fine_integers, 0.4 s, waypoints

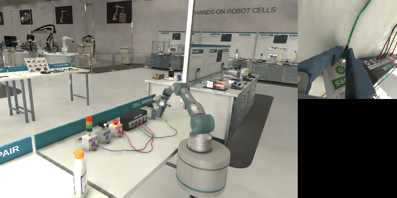R 513 -456 45, 11 53 -84, 15 83 54, 12. Base. Camera -143 1298 736, 38 -88 -27, -91 -41 4
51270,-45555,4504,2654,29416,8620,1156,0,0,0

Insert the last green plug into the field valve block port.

53510,-45798,4616,2532,29455,8647,690,0,-2,-1
